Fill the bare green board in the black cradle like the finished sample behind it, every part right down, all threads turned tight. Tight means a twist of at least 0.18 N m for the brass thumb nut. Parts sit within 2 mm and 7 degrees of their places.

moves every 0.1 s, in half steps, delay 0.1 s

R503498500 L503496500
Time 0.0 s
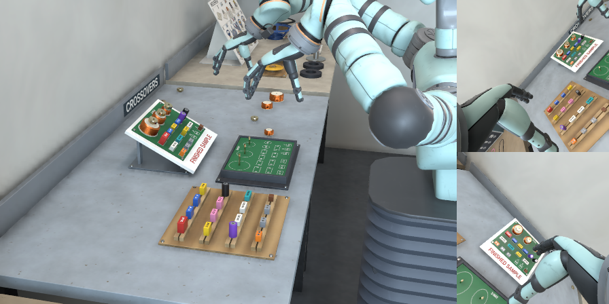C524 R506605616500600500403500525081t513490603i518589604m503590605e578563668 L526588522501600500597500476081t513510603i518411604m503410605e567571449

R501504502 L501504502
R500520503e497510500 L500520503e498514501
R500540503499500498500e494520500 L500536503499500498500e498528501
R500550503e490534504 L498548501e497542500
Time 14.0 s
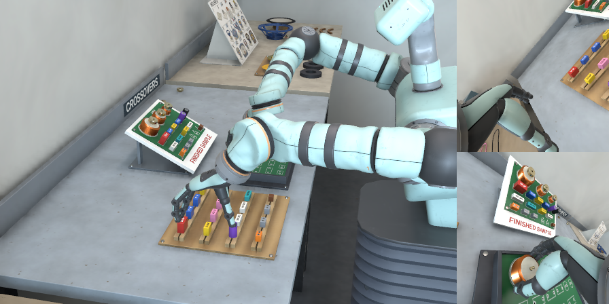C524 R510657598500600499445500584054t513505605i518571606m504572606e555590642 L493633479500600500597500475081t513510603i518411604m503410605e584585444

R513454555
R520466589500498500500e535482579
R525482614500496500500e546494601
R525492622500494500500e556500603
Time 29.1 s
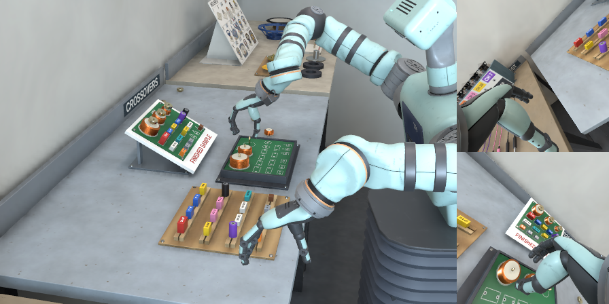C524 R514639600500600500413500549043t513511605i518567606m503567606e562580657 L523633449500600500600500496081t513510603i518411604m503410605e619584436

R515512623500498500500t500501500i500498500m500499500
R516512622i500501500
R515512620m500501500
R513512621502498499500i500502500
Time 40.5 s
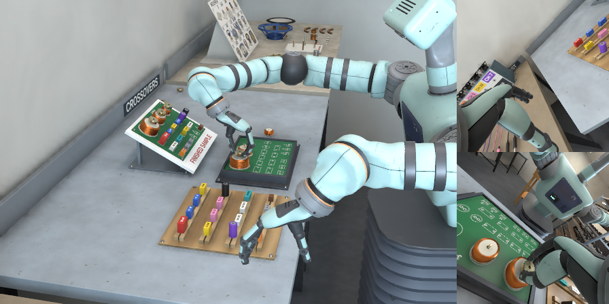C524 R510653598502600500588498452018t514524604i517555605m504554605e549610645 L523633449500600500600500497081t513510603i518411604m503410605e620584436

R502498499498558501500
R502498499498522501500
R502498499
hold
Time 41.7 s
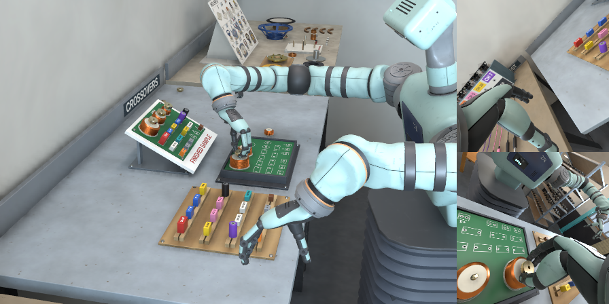C524 R510653598501600499556498417024t513521605i518557605m504557605e553620656 L523633449500600500600500497081t513510603i518411604m503410605e619584436

R504498502501424502500i500502500
R504498499501402502500
R504496499500394500500
R504494502498392501500i499500500
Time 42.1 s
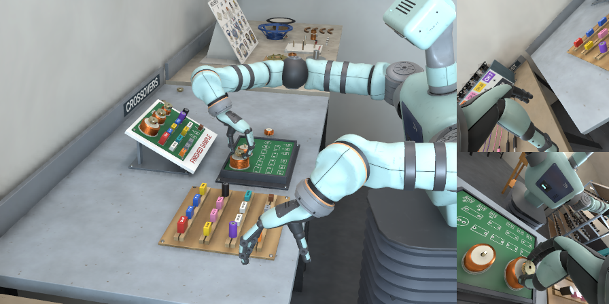C524 R511653598501600500588499453029t513518605i518560605m504559605e549611646 L523633449500600500600500497081t513510603i518411604m503410605e619584436

R503494503500392503500
R504496505501390502500m500501500
R505496503501390502500
R505496503500390500500
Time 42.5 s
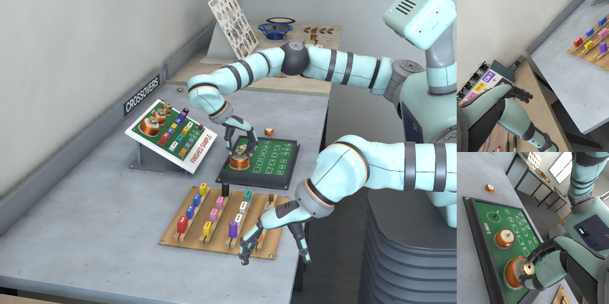C524 R511653598501600500595499532029t513518605i518560605m504560605e547597629 L523633449500600500600500497081t513510603i518411604m503410605e620584436

R504496505500392500500
R501498504500392500500e509470508
R501498504500392500500
R501496502498392501500
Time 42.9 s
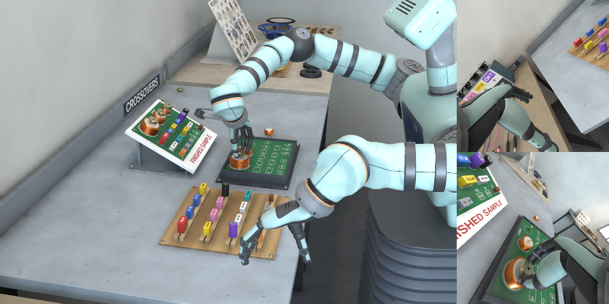C524 R511653599501600501540499592029t513518605i517560605m504560605e549587628 L523633449500600500600500496081t513510603i518411604m503410605e619584436

R501496502498394501500
R501496502498394501500
R501498502500394500500
R501498502500392500500e523502578
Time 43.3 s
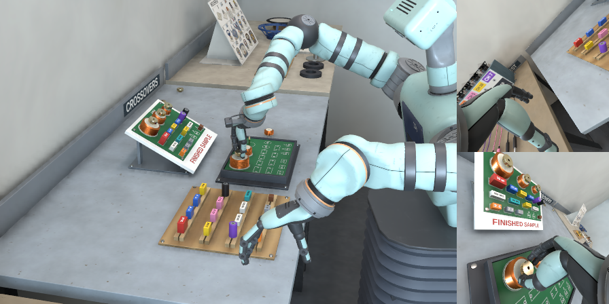C524 R510653599500600500460500592029t513518605i517560605m504560605e553581638 L523633449500600500600500496081t513510603i518411604m503410605e619584436

R501498502499394498500
R501498502497394500500
R501496502497394500500
R501496502499392498500
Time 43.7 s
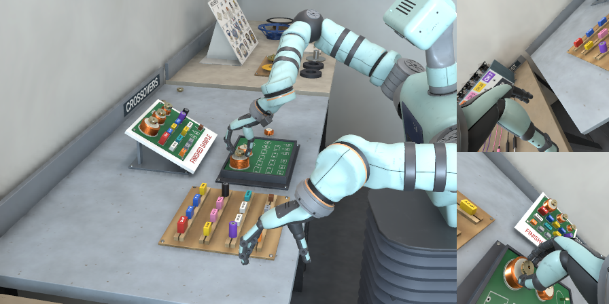C524 R510653599500600501405500533029t513518605i517560605m504560605e560582656 L523633449500600500600500496081t513510603i518411604m503410605e619585436

R501498502499394498500
R500498503497400500500
R500496503497410500500
R500496503497446500500
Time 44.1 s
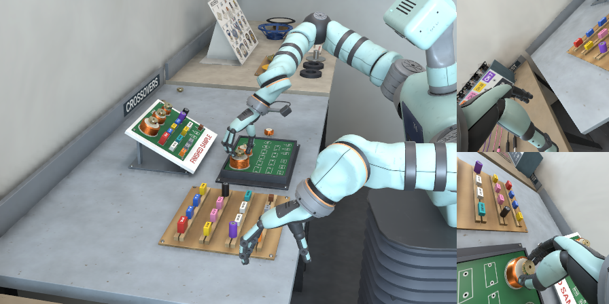C524 R511653598500600501415501447029t513518605i517560605m504560605e569587671 L523633449500600500600500497081t513510603i518411604m503410605e619585436

R498496501
R498498501497498500500
R501498502
hold
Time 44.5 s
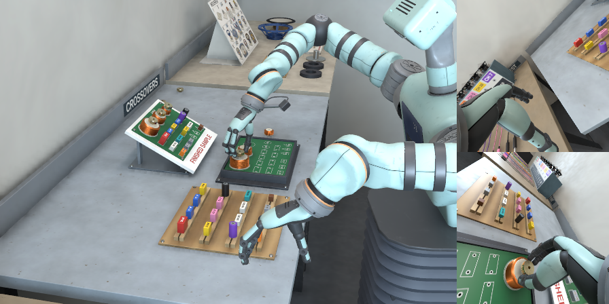C524 R510653598500600500425500434029t513518605i517560605m504560605e569588672 L523633449500600500600500496081t513510603i518411604m503410605e619585436

Rt500504500i500497500m500497500
R501498502502504499500t500507500i500495500m500495500
R501498502502506499500
R502496499500504500500t500506500i500495500m500495500
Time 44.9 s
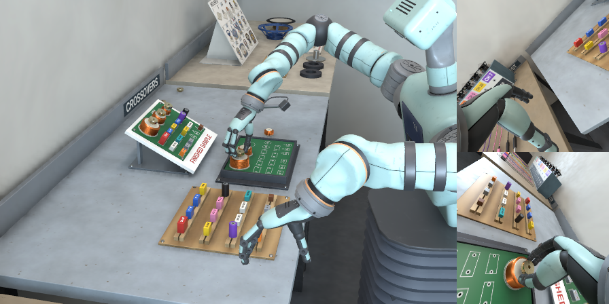C524 R510653598500600500424500435025t513521605i517558605m504558605e569588672 L523633449500600500600500497081t513510603i518411604m503410605e619585436

Rt500500499i501500500m500495500
Rm500495500
R500498500t501505499i500498500m500500499
Rt501513497i499493498m500499498
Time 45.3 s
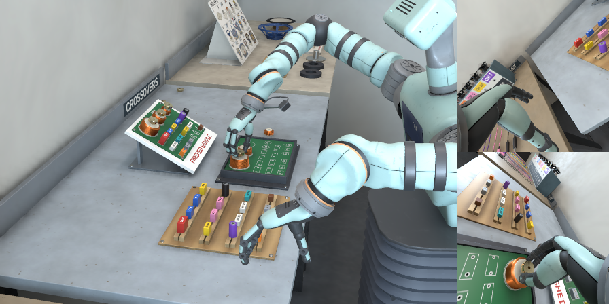C524 R510653598500600500423500436022t512521605i518556606m503553606e569588671 L523633449500600500600500497081t513510603i518411604m503410605e619585436

Rt502520495i499489497m500498498
Rm500496499
R501496502500508500500t502520494i500490497
R501498502500542500500t502521493i499488496m500495498
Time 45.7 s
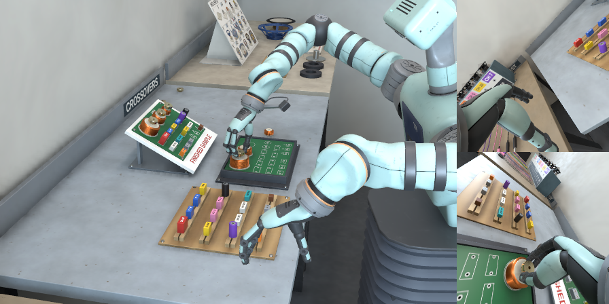C524 R510653598500600500423500436018t513523605i518554605m503554604e569588671 L523633449500600500600500496081t513510603i518411604m503410605e619585436

R503498500500580500500t501519494i499489496m500495498
R500496500500602500500t502516496i499490497m500496499
R500496500500608500500t502518494i499488496m501495498e459476429
R501496502501608502500t503520493
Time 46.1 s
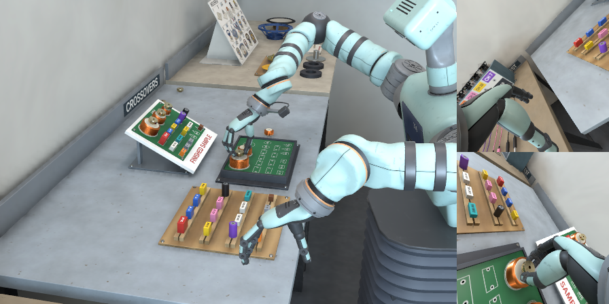C524 R510653598501600500402501482018t511524605i518554605m503554605e565585666 L523633449500600500600500497081t513510603i518411604m503410605e619585436

R500498503501608502500t504521493i499487496m501494498
R503496503501610502500
R503496503502610499500t504522493
R503498503502608499500
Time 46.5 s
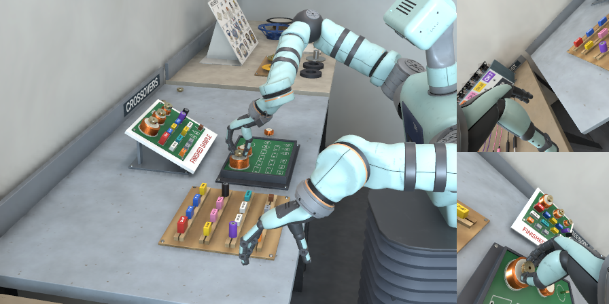C524 R510653598500600499420500560018t511524605i518554605m504554605e557580648 L523633449500600500600500497081t513510603i518411604m503410605e619585436

R503498503502608499500
R505496503500608500500
R505496503500608500500
R504498502500608500500
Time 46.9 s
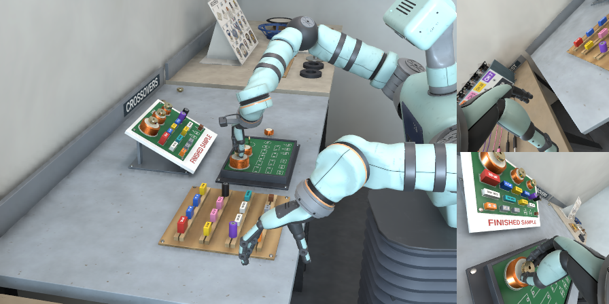C524 R510653599500600500490500599018t511524605i518554605m504554605e552582633 L523633449500600500600500497081t513510603i518411604m503410605e619585436

R504498502500608500500
R504496502500606500500
R504498502500606500500
R506498500500606500500e488554516
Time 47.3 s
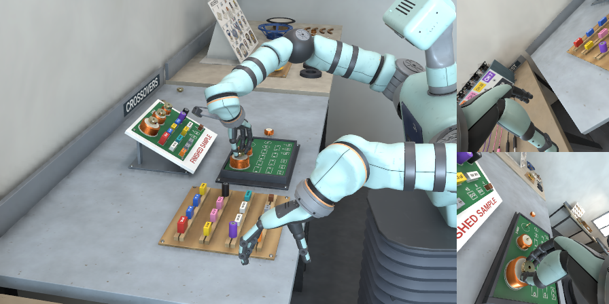C524 R510653599500600500566500575018t511524605i518554606m504554605e548589626 L523633449500600500600500497081t513510603i518411604m503410605e620584436

R506496500500606500500
R506498500500606500500
R506498500498606501500t503518494i499488496m500495498
R506498500498606501500t503516495i499490496m500496498
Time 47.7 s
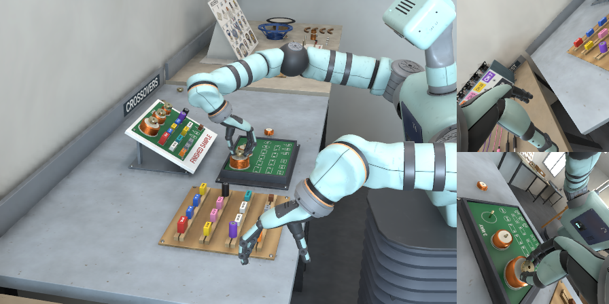C524 R510653598500600501600500503018t512524605i518554606m504553605e547601634 L523633449500600500600500496081t513510603i518411604m503410605e620584436

R504498499500608500500t503518494i499488496
R503496500500610500500t503521493i499488496m500495498
R503496500499608498500t502519494i499489497m500497499
R503496500499606498500t502521493i499488496m500496498
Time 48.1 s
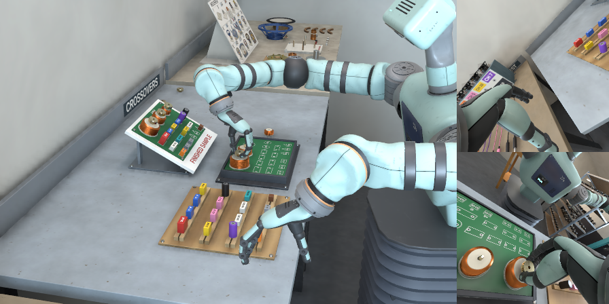C524 R510653598499600501571501430018t513523605i518554605m504553605e551615653 L523633449500600500600500497081t513510603i518411604m503410605e620584436

R503496500499596498500t502522493i499487496e540558555
R502496499497560500500m500495498
hold
hold
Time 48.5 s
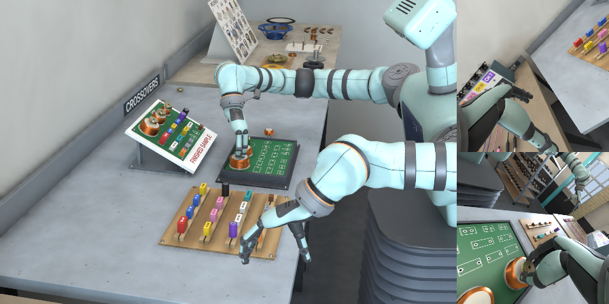C524 R511653598500600500514500401018t512524605i518554605m503553605e559627665 L523633449500600500600500497081t513510603i518411604m503410605e620584436

hold
R502496499500502500500t501511497i500493498m500498499
R502496499500506500500t500501500i500501500m500501500
Rt500499500
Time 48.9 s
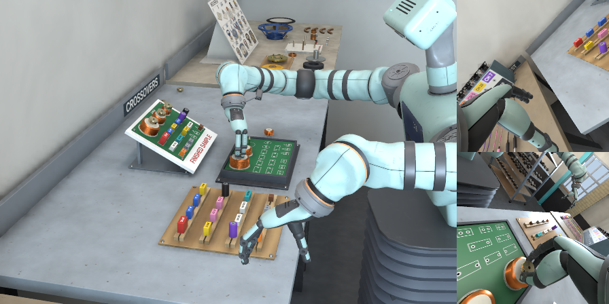C524 R510653598500600499511499401018t512523605i518554606m503553605e560627665 L523633449500600500600500496081t513510603i518411604m503410605e619584436

R503496500t500499500i499502500m500502500
Rt500499500i500502500m500503500
R503498500502494499500t500498500i500503500m500503500
R504498502502464499500t501496499i500504500m500505500
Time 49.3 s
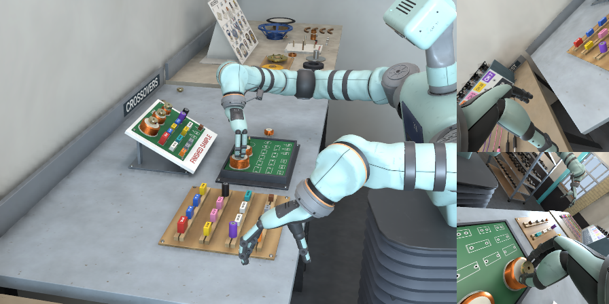C524 R510653598500600500510500401023t512520605i518557606m503556605e560627666 L523633449500600500600500497081t513510603i518411604m503410605e619584436

R504498502500432500500
R503496500498410501500t501498499
R504496502500398500500t500501500
R504496502501392502500t500501500
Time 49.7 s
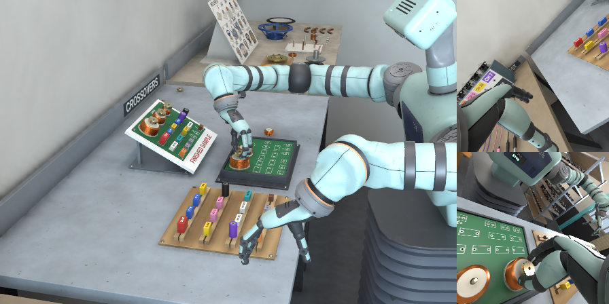C524 R511653598500600500560499420030t513517604i518560606m503560605e554620658 L523633449500600500600500497081t513510603i518411604m503410605e619584436

R504496502500390503500
R504496502501390502500m501500501
R503496503501392502500
R504496505501392502500
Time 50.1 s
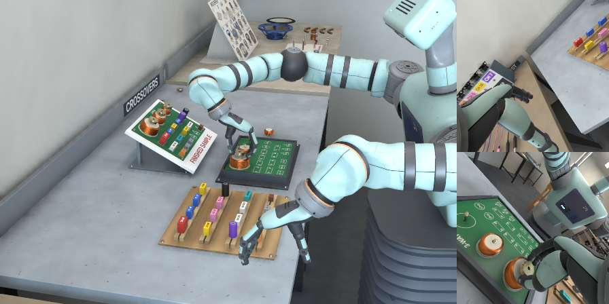C524 R511653598500600500599500490029t513518604i518560606m503560605e547605640 L523633449500600500600500497081t513510603i518411604m503410605e619584436

R504496505501392502500
R502496506501390502500
R501496504500390500500
R503498503502390499500
